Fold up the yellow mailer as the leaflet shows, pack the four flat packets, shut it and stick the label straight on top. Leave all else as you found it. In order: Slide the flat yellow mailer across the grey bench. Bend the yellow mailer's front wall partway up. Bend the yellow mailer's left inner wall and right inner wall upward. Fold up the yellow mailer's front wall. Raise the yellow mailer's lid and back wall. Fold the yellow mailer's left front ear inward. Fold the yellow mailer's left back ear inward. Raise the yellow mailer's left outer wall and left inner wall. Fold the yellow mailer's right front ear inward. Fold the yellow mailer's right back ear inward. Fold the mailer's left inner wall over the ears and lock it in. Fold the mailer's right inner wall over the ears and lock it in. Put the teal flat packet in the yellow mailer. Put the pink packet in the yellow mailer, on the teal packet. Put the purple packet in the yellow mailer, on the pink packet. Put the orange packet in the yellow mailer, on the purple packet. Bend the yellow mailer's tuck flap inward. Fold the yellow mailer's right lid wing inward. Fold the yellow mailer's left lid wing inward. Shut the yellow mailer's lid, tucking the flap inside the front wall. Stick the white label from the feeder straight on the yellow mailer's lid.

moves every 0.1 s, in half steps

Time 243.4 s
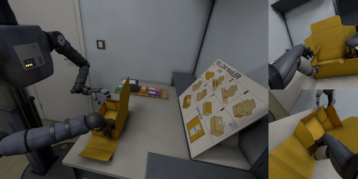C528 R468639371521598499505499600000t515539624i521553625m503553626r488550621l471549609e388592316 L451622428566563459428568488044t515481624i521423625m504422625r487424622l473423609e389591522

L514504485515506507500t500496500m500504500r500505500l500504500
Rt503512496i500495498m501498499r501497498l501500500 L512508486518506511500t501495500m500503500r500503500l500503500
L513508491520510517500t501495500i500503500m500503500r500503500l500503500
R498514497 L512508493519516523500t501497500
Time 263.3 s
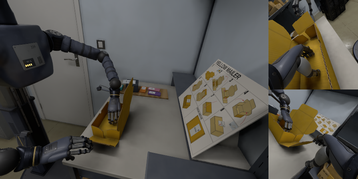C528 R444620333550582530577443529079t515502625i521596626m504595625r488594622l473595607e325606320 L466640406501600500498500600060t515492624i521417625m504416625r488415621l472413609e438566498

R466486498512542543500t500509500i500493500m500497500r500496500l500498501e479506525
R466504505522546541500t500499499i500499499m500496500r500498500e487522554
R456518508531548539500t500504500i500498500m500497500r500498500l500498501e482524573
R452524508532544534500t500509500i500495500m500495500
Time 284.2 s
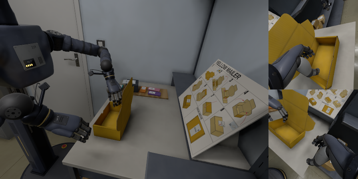C528 R442602341498594534600500505060t515510624i521584625m504584625r487585621l472587609e351581288 L467611411500600500446500584054t515488624i521418626m504418625r487418622l472416609e434561509

Le475568489
Le473568483
Le472568479
Le470568472
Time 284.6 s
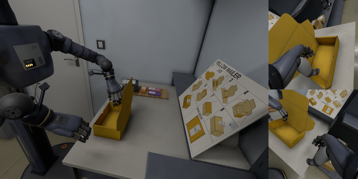C528 R442601341498594534600500505060t515510624i521584625m504584625r487585621l472587609e351581288 L467611411500600500446500584054t515488624i521418626m504418625r487418622l472416609e428576506

Le468568466
Le466566460
Le464564454
Le464562447
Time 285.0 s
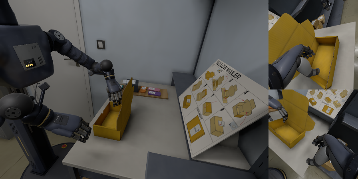C528 R442601341498594534600500505060t515510624i521584625m504584625r487585621l472587609e351581288 L467611411500600499446500584054t515488624i521418626m504418625r487418622l472416609e420590498

Le462560441
Le461556434
Le461550430
Le462544424
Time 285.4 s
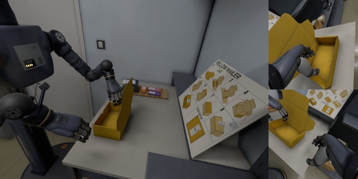C528 R442602341498594534600500505060t515510624i521584625m504584625r487585621l472587609e351581288 L467611411500600499446501584054t515488624i521418626m504418625r487418622l472416609e411603484

Le461536420
Le472522439
hold
R498500501
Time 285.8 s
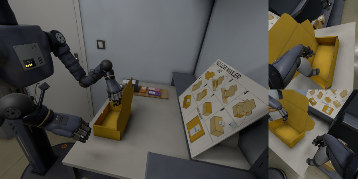C528 R442602341498594534600500505060t515510624i521584625m504584625r487585621l472587609e351581288 L467611411500600500446500584054t515488624i521418626m504418625r487418622l472416609e405608472

hold
hold
L500500547500482500500t500502500i500498500m500498500r500498500l500498500e493498548
L501500596500462500500t500504500i500497500m500496500r500496500l500496500e472502577
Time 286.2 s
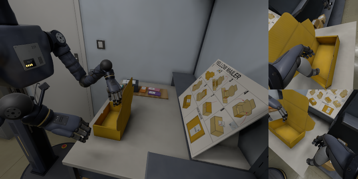C528 R442602341498594534600500505060t515510624i521584625m504584625r487585621l472587609e351581288 L467611412500600500445500583055t515488624i521418626m504418625r487418622l472416609e405608476

L500500632500448500500i500497500r500497500l500497500e450506577
L499500647500444500500t500503500i500497500m500497500r500497500l500498500e437506566
L500502652500446500500e436504562
L498502646501450502500e438500558
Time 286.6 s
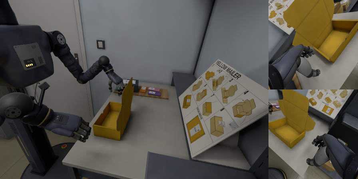C528 R442601342498594534600500505060t515510624i521584625m504584625r487585621l472587609e350581288 L467611445500600499415501552063t515492624i521414626m504414625r487413622l472411609e392609492

L484504641501458502500e436496555
L470506639501466502500e423494551
L455508638503470500500e410492546
L443510636502474499500e403488537
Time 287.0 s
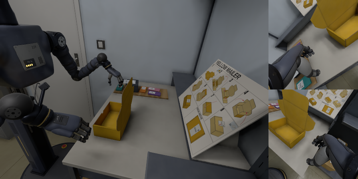C528 R442601342498594534600500505060t515510624i521584625m504584625r487585621l472587609e350581288 L461612475500600499404500526063t514492624i521414626m504414625r487413622l472411609e375608503

L450514631501478502500e411488528
L465516625501482502500e432484523
L488522623501488502500e460484520
L508530618501492502500e484486522
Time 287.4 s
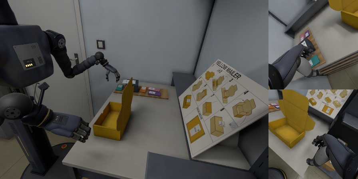C528 R442601341498594534600500505060t515510624i521584625m504584625r487585621l472587609e350581288 L453615499500600499401500514064t515492624i521414626m504414625r487413622l472411609e360605508

L518540616502494499500e499488523
L519546610502494499500e505488521
L514542594e510488517
L512532571
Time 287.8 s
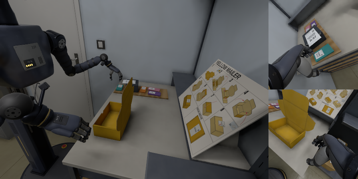C528 R442601342498594534600500505060t515510624i521584625m504584625r487585621l472587609e351581288 L457624524500600499400500509064t515492624i521414626m504414625r487413622l472411609e361602513

L507518540502498499500
hold
hold
hold
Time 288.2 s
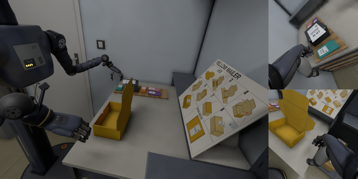C528 R442601341498594534600500505060t515510624i521584625m504584625r487585621l472587609e351581288 L458627531500600500400500509064t515492624i521414626m504414625r487413622l472411609e362602514

hold
hold
L506516508
L509530513500502500500
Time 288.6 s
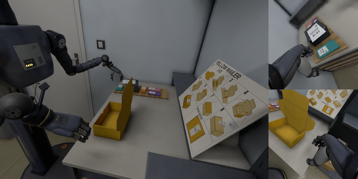C528 R442601342498594534600500505060t515510624i521584625m504584625r487585621l472587609e351581288 L458627532501600500400501509064t515492624i521414626m504414625r487413622l472411609e362602513

L510536510
L508534507
L502530503
L500522497
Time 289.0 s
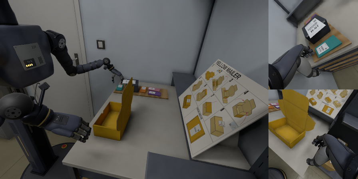C528 R442601342498594534600500505060t515510624i521584625m504584625r487585621l472587609e351581288 L460636534500600500400500509064t515492624i521414626m504414625r487413622l472411609e363602513

L498512484
L497504472
L495500459
L494500448
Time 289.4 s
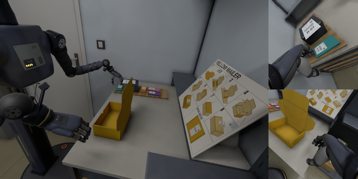C528 R442601342498594534600500505060t515510624i521584625m504584625r487585621l472587609e351581288 L459637528500600500400500509064t515492624i521414626m504414625r487413622l472411609e361604510

L495498442
L494498445
L496500458
L496498471
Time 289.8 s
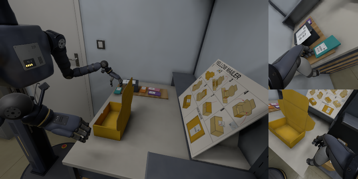C528 R442601341498594534600500505060t515510624i521584625m504584625r487585621l472587609e351581288 L458637517500600500400500509064t515492624i521414626m504414625r487413622l472411609e359606505

L498486487
L498474497
L497468485
L495472459e503508488
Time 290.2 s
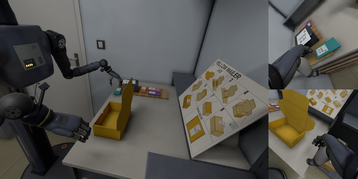C528 R442601342498594534600500505060t515510624i521584625m504584625r487585621l472587609e351581288 L458633515501600500400501509064t515492624i521414626m504414625r487413622l472411609e359606505

L494480420e501516467
L493486393e501520457
L501490407e506518461
L513496436499500496500
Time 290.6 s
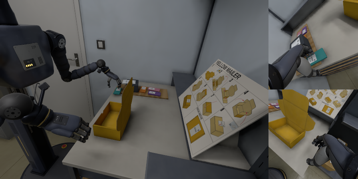C528 R442601341498594534600500505060t515510624i521584625m504584625r487585621l472587609e351581288 L457629495501600500400501509064t515492624i521414626m504414625r487413622l472411609e359610497

L524500458498500494500
L526502468498500494500
L519500481
L507500492500500497500
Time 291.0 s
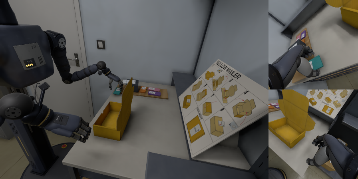C528 R442601342498594534600500505060t515510624i521584625m504584625r487585621l472587609e351581288 L462629488504600500401504509064t515492624i521414626m504414625r487413622l472411609e362612493

hold
hold
hold
hold
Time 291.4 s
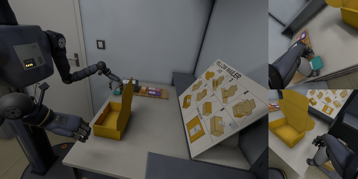C528 R442601342498594534600500505060t515510624i521584625m504584625r487585621l472587609e350581288 L462629488505600500401505509064t515492624i521414626m504414625r487413622l472411609e362612493

L505510506498506501500
L508518511500508503500
L508524511500508503500
L508528507500506503500
